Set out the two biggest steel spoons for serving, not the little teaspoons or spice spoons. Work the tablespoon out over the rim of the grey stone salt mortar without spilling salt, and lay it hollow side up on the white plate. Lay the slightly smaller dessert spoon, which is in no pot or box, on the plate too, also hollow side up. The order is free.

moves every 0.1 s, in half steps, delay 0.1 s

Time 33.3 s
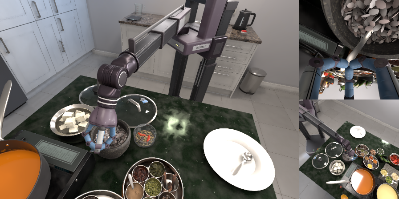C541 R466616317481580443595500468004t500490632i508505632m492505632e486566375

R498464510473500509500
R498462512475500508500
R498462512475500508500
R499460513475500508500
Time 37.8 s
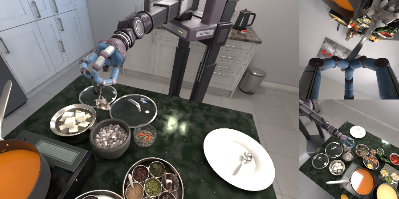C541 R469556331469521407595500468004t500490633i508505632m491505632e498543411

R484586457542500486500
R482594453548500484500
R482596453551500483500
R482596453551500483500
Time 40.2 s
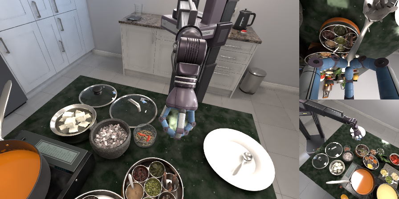C541 R530595319493586449580474446005t500488633i509505632m491505632e538543375

R649522513522518484500
R637530511535518490500
R626534510543518495500
R607532507549516499500
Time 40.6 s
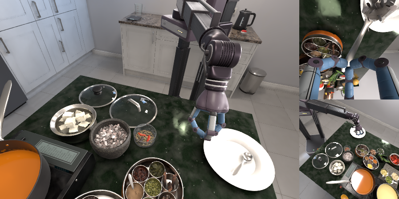C541 R553598321496590457572473437005t500488633i509505632m491505632e556543373

R593528504551514502500
R580522503552514504500t500502499
R569514503551512507500
R555506501544510507500
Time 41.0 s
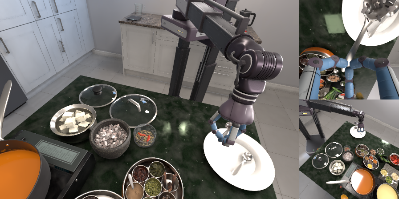C541 R569603323493598482567491426005t500488633i509505632m491505632e572543359

R539502501535506507500
R524498501523504503500
R512498502
hold
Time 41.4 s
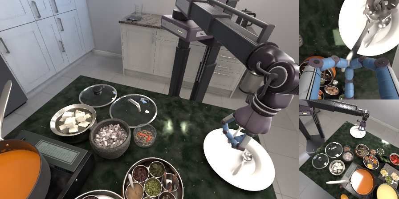C541 R576604323489599503563509423005t500489633i509505632m491505632e580543347

Rt500500499
hold
hold
Rt500501500
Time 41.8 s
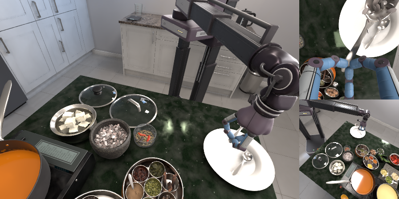C541 R577604324489599505563510423005t500488633i509505632m491505632e581543346

Ri499499500m501499500
Rt500502499i499499499
hold
hold
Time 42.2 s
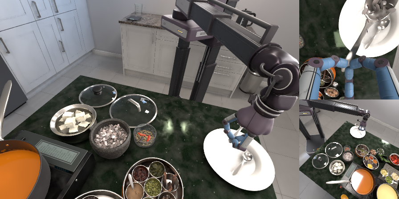C541 R577604324490599505563510423005t500489633i508505632m491505632e581543346

Rt500501499
Ri501500500
Rm499500500
hold
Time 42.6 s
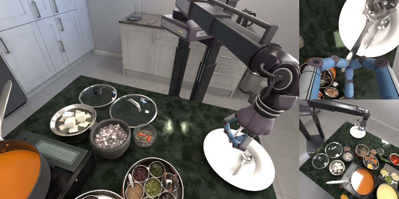C541 R577604324490599505563510423004t500489633i508505632m492505632e581543346

hold
hold
hold
hold
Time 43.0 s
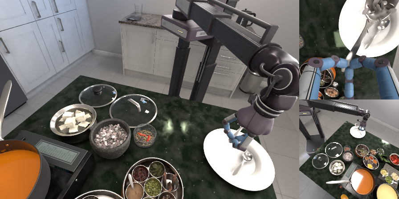C541 R577604324490599505563510423005t500489633i509505632m491505632e581543346

hold
R500506500e502506499
R500516500e502518499
R500532500e502532499
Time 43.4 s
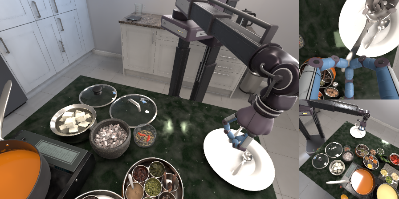C541 R577604324490599505563510423005t500489633i509505632m491505632e581543346

R500548500e500546500
R500564500e500556500
R500574500e498562501
R500576500e498564501
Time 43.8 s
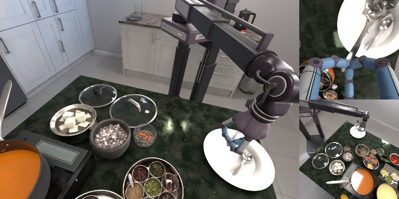C541 R577610324489599505563510423005t500489633i509505632m491505632e581548346

R498574501e498564501
R498576501e500564500
R500576500e500564500
R500576500e500564500
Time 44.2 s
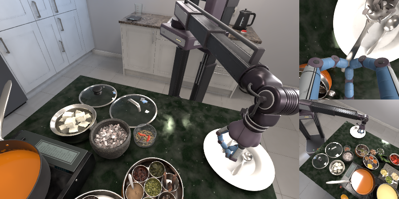C541 R577620324490599505563510423005t500489633i509505632m491505632e581558346

R500576500e500564500
R500576500e500564500
R500574500e500564500
R500572500e502564499
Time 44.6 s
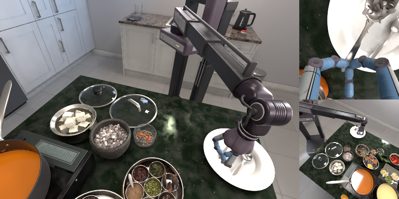C541 R577630324490599504563510423005t500489633i509505632m491505632e581568346

R500566500e502564499
R500552500e504554500
R500534500e503536501
hold
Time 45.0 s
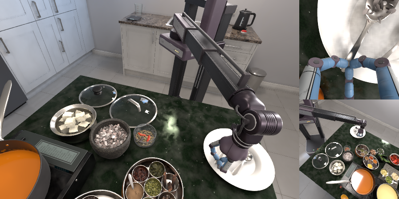C541 R577639323490599505563510423005t500489633i509505632m491505632e581578346

Rm501500500
Ri499500500
hold
hold
